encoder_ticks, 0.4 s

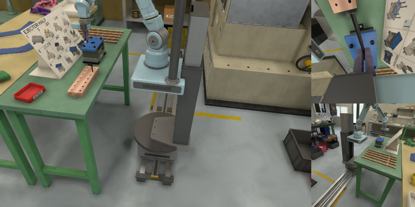R joints 17 22 25 115 -20 50 -95, 495 37 998, 2 8 -100, 100 5 3, 5. Torso joints 515. Base. Camera -92 1323 1597, 8 -77 -63, -99 -14 4
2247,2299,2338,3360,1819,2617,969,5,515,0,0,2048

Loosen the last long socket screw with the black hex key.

2181,2315,2255,3310,1878,2612,1265,0,515,0,0,2048
